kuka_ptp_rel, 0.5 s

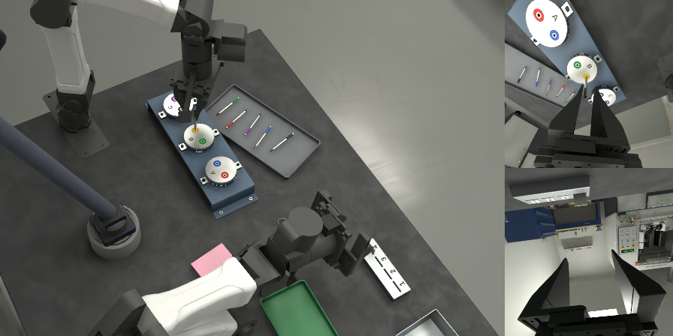R joints 4 -52 164 -8 94 -3, 348 -295 129, 97 0 -25, -2 100 -7, 75. L joints 38 0 105 75 92 79, 243 106 118, 2 2 -100, -66 76 0, 20. Camera -199 -674 1306, 33 43 -84, 83 -55 5

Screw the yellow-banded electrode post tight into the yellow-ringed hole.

L: PTP_REL {A1 -0.05, A2 -5.10, A3 4.75, A4 0.00, A5 -0.09, A6 37.96}
